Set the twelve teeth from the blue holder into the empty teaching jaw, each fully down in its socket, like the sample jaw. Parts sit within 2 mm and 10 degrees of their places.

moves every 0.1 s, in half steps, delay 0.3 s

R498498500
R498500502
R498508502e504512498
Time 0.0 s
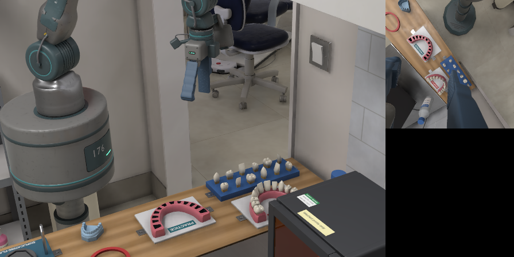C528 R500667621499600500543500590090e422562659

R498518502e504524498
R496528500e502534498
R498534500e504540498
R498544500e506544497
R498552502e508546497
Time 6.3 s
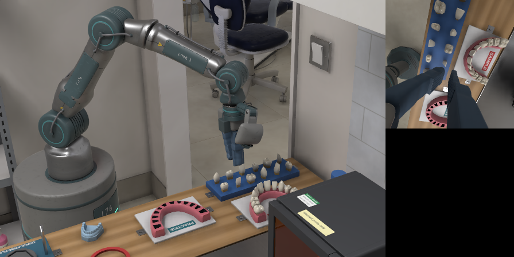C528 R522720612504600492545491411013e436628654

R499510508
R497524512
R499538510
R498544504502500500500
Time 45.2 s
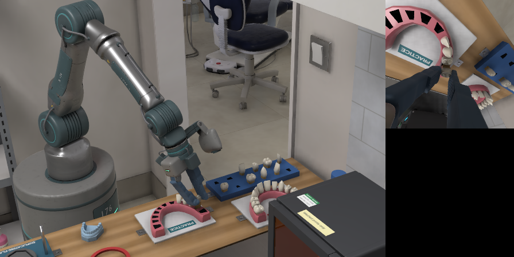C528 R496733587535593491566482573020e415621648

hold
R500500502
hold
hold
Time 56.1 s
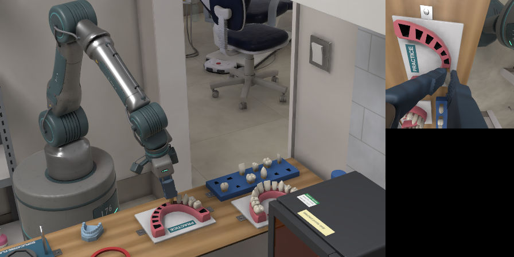C528 R474733596514598515473489596009e411620647

R498508502
R498504502
hold
R498500504
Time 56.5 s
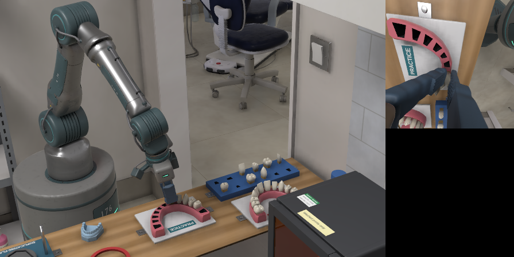C528 R474737595514598515473489596009e412620645

hold
hold
R498498504500500500510
R498498504500500500508
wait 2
R500494502
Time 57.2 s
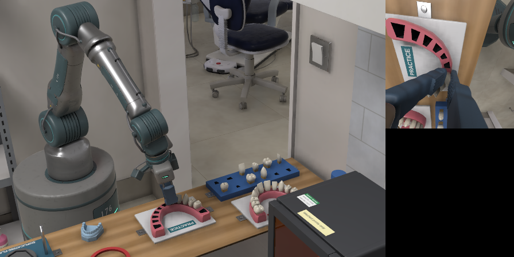C528 R474737595514598515473489596009e412621645

R498484502
R498466504
R498446504
R503444506498500498500
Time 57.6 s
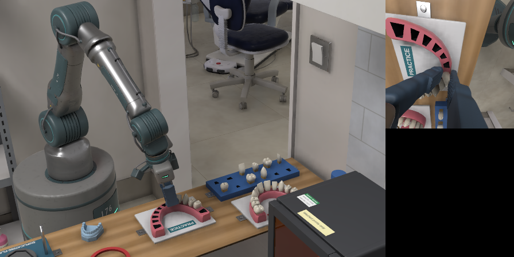C528 R474737596514598515473489596017e412621645

R509460509496500498500
R526478517487498495500
R548490531477496490500
R570496551470494487500
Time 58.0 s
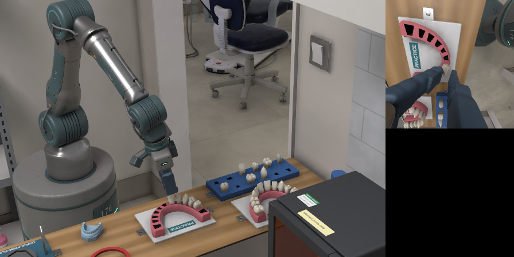C528 R474727596515598514473490596017e409618649

R592498564470492483500
R605500573478490484500
R607504579491488491500
R605506581506486499500
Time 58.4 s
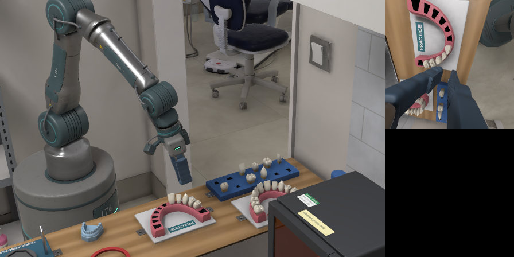C528 R487726604522598498470509595017e408616657

R601510581521484510500
R589508575528484517500
R571508563526486519500
R547504545520490514500
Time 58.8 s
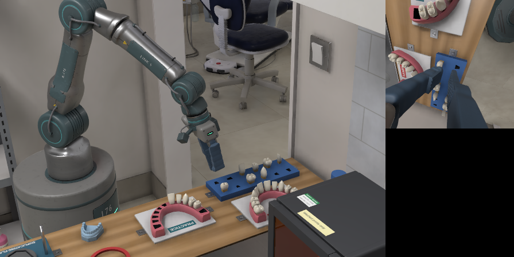C528 R510727621525597496462513591017e416618661

R523500524513496509500
R507496509506498503500
hold
hold
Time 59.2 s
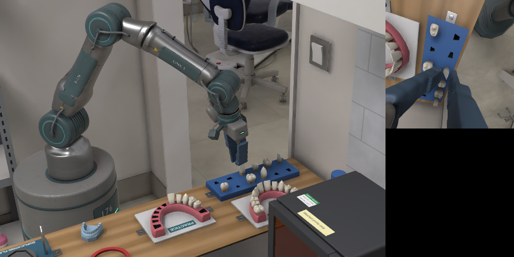C528 R524729633512598514454494588017e433626657

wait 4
R498498500
hold
R498498498
hold
hold
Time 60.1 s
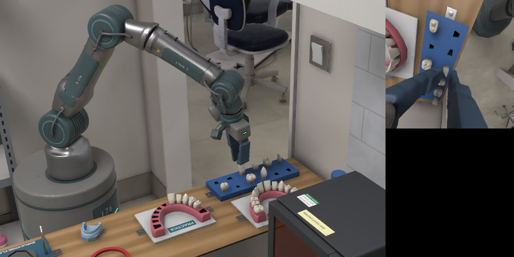C528 R524729633511598515453492588017e435627656

hold
R498504502
R500512502
R500522504
R500526504
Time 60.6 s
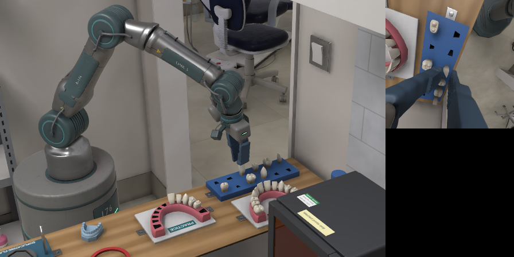C528 R524729633511598515453492588017e435627656

R500526504
R500524502
R500518500
R500512498
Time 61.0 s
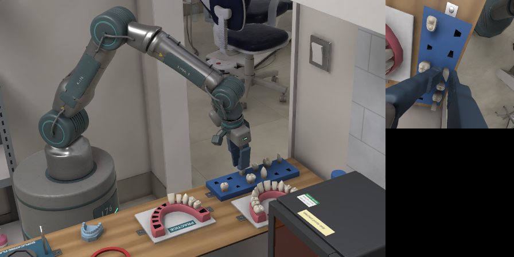C528 R525734633511598515453492588017e437628656

R498506498
R498502500
hold
R498498500500500500483
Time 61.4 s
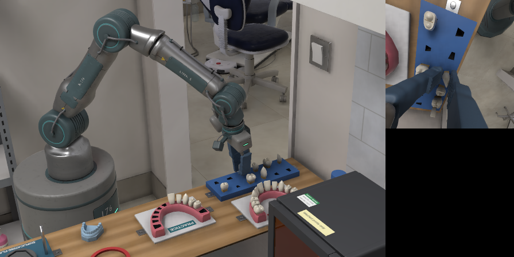C528 R525738633511598515453492588017e439630655

hold
hold
hold
hold
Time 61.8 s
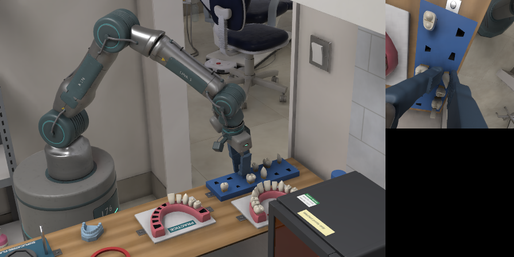C528 R525739633511598515453492588011e439630655

hold
R498488498
R498474498500500500500
R498446500
R498424500
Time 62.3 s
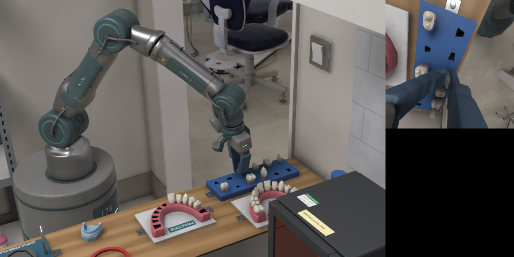C528 R525738633511598516453491588008e439630655

R494420497498500498500
R485436492496500496500
R465462474489498489500
R441484454480496484500
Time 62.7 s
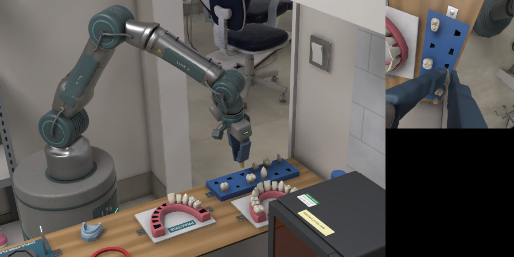C528 R525726633511598515453492588008e436628656

R416494433472494479500
R399496421466492482500
R386498414471490489500
R382500414482490502500
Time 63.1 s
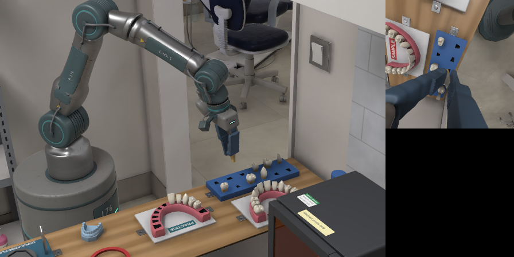C528 R516720626521598505451506587008e425621659

R380504417502488514500
R381510421517486524500
R392518431529486525500
R410524446531488523500
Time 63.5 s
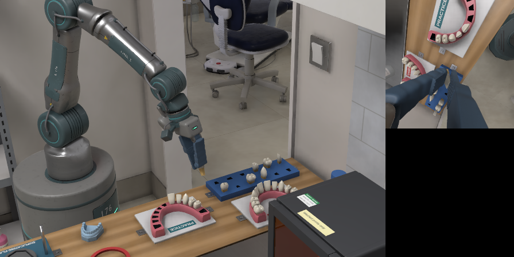C528 R492720607527596491445522581008e406615663

R438530465524492517500
R464530482515494510500
R485526494509498505500
R494518501
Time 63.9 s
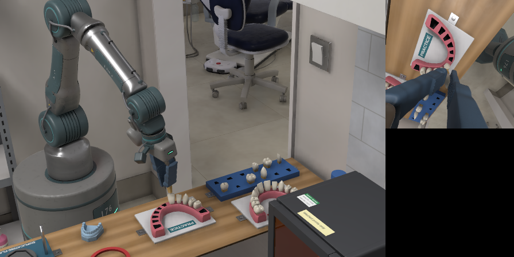C528 R470724593511599513436497577008e407617652

R498512502
hold
hold
R500498502
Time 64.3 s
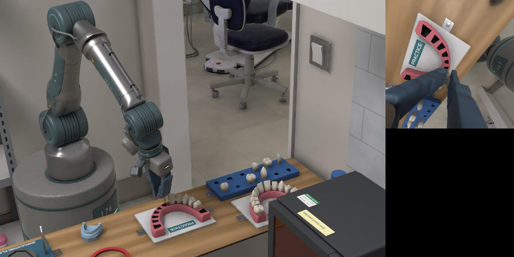C528 R467730592508598519435491575008e410620645

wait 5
R498496504
R499496506
hold
R500498502
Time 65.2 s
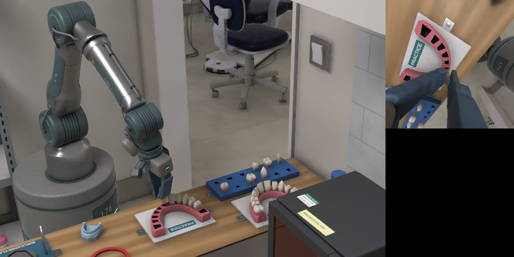C528 R467730592508598518435491576008e410620645

hold
hold
R500498502500500502500
R500500502502498504500
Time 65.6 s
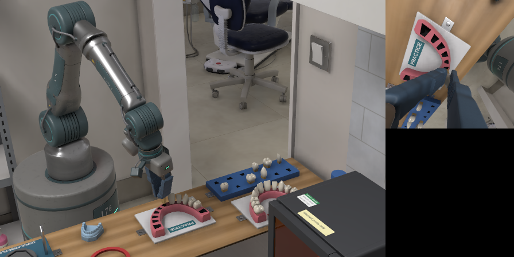C528 R468730592508598518435491576008e410620645

R500506502
R500512502500500500500
R498516504
R498516504
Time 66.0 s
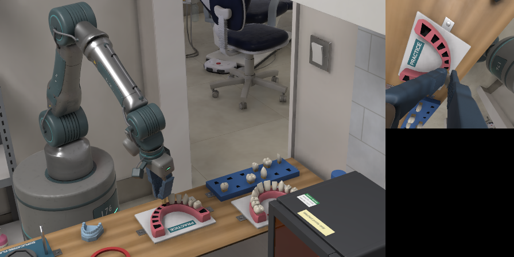C528 R468731592506598520435489575008e411621644

R498516502
R500514502
R498512502
R498508502
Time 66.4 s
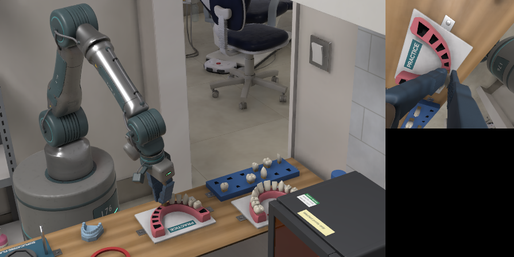C528 R468735592506598520435489575008e412621643

R498504502
R500502504
hold
hold
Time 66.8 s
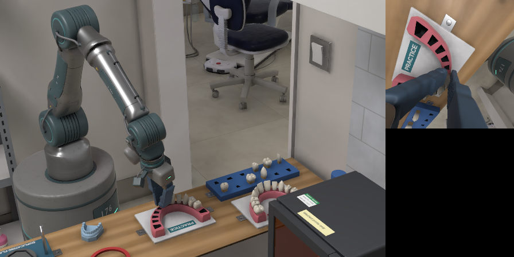C528 R468737592506598519435489575008e413622642

R500500504500500500523
hold
hold
hold
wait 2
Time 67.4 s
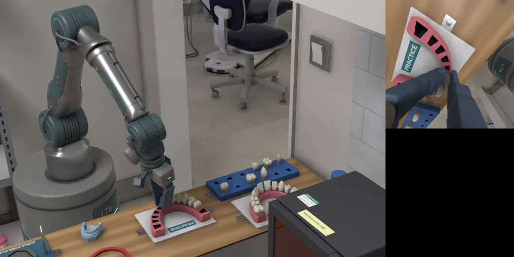C528 R468738592506598519435489575018e413622642

R498494502
R498486504
R496468504
R496446504
R502442504498500498500
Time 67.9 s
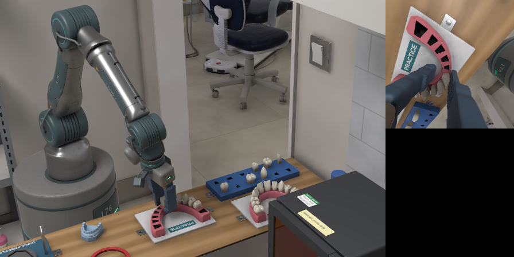C528 R468737592506598520435489575031e413622642

R509458509494502497500
R526478517485504492500
R552490531472506483500
R577496546463510476500
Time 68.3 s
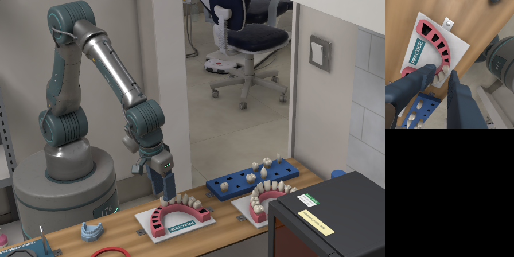C528 R468727592507598518435491575031e410620645

R597496560461512470500
R610494568467512471500
R615494576481510476500
R615498578496508480500
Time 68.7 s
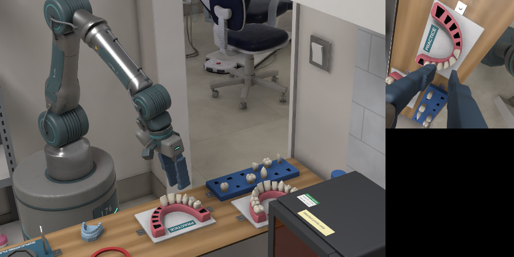C528 R481726600520598496440516578031e406616656

R613500578504506485500
R611502580513506493500
R612502582522504498500
R610506585531504505500
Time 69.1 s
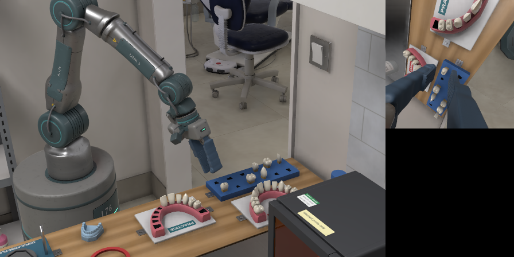C528 R505726615534592482450534580031e409615663

R606508583537502510500
R595506576540500514500
R575504562536500514500
R551502543525500511500
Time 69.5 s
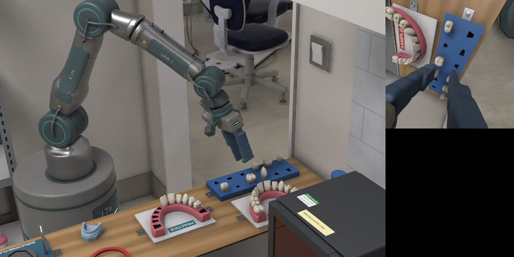C528 R529727633532595497453519586031e425621663

R527500523515500504500
R509498511508500501500
R500498504
hold
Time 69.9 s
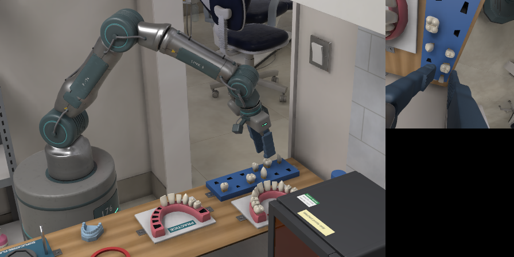C528 R544728644522596517453495588031e443631659

hold
hold
hold
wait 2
R498496498
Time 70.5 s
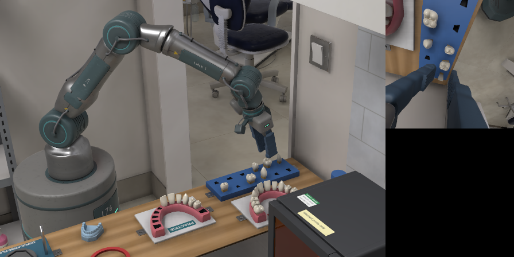C528 R545728645522596519453493588031e444633659

hold
R498498498
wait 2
R498504500
R500512502
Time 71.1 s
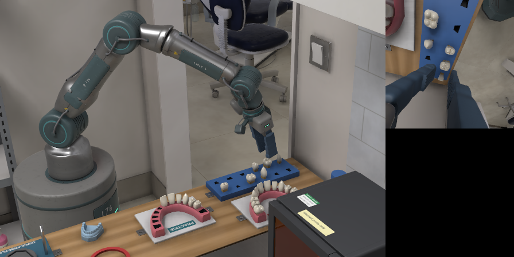C528 R545728645522596519453493588031e444633658

R503520506
R505526508
R502526504
R500524502
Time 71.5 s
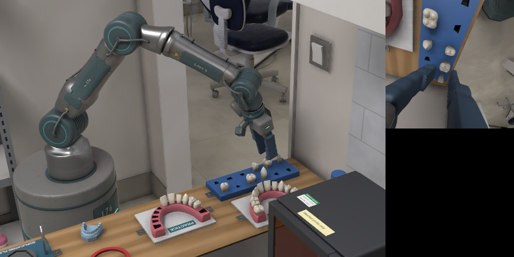C528 R545730645522596519453493588031e445633658

R500518500
R498512498
R498506498
R498502498
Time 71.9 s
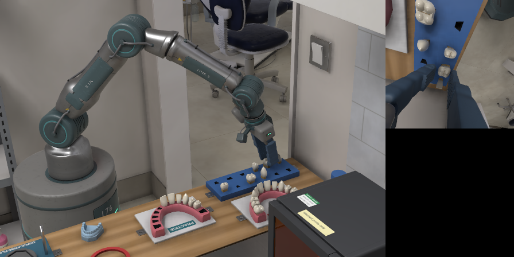C528 R546736646522596519453493588031e448635658

hold
R498498498500500500469
hold
hold
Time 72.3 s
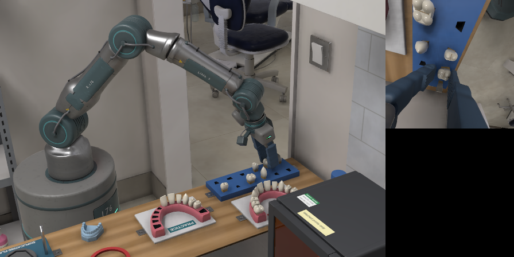C528 R546738646522595519453493588031e448636658

hold
hold
hold
R498486500
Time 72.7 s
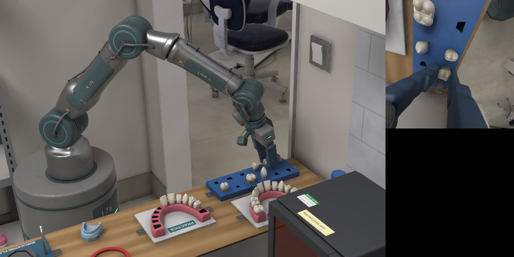C528 R546738646522596520453493588025e448636658

R498472500
R496446500
R496424500
R496420496498502498500
R491436487496508498500
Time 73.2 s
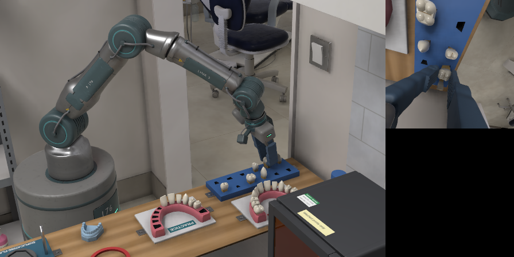C528 R546736646522596519453493588024e448635658

R476460466489524495500
R460484444483540490500
R443494420480554484500
R431496403484564482500
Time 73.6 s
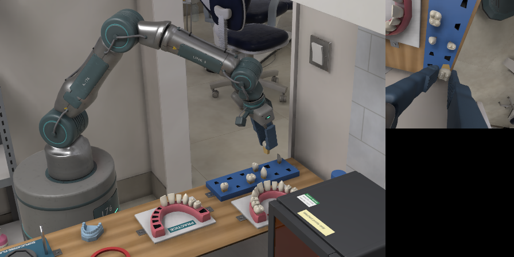C528 R546721644524596517455495589024e442631659

R424496396494570485500
R422498394503570488500
R420498394511568493500
R418500396518568496500
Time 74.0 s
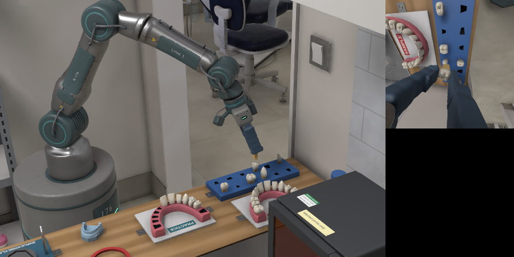C528 R535719628536593494492509599024e428622661

R416504398520568502500
R419510400519568506500
R428518411515562506500
R438526426511552505500
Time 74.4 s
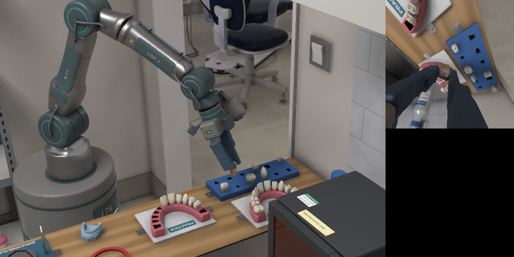C528 R518719606536592483542500591024e419619658

R456528450504534504500
R475528473500520502500
R491526489
R496520498
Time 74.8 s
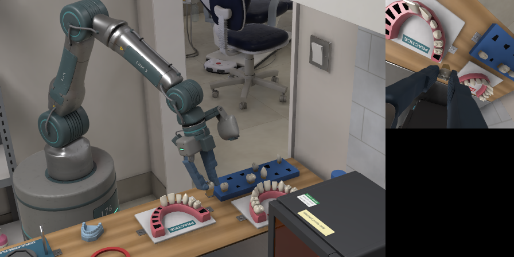C528 R503723587524595481578493562024e418620651

R498512502
R498504502500500500500
hold
hold
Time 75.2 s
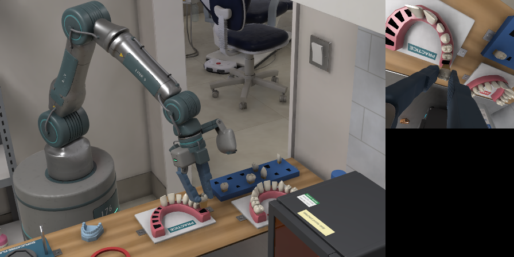C528 R500729583522595479583493555024e420622649

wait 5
R500498504
hold
hold
hold
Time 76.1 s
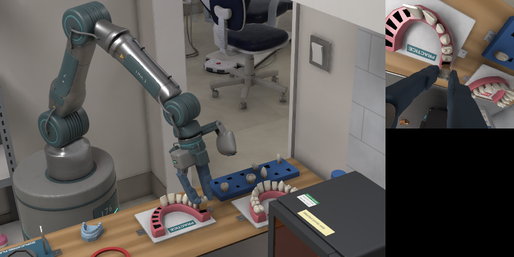C528 R500730583522595479583493555024e420622649

R498498502
R498500504
R498506504
R498510502
R498514502
R498518502
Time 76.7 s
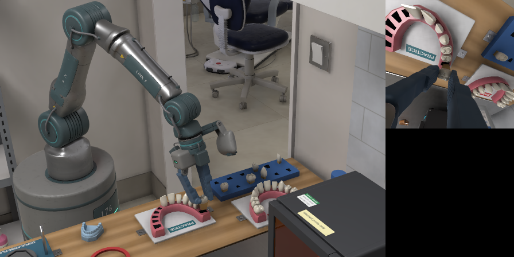C528 R500730583522595479583493555024e420622649

R498518502
R498514502
R498510502
R500508502
